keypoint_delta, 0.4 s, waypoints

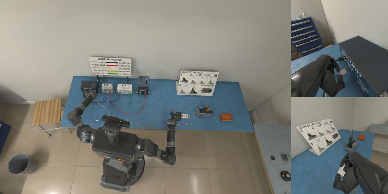R 369 1538 691, -17 76 62, 97 0 25, 14, tips 18 27 107, 17 67 108, 7 44 74, -10 41 66, -21 39 59. L -542 1675 954, 4 91 41, 100 0 -10, 4, tips 18 -33 107, 18 -58 108, 7 -45 63, -11 -43 56, -22 -41 51. Base. Camera 1710, 5 87 49, 100 -5 0

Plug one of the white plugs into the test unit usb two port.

R500500500496500499504500501t500500500i500500500m500500499r500500500l500500500 L502501504493497505502497504t500496497i501505497m500500500r500500500l501500501 B500500500
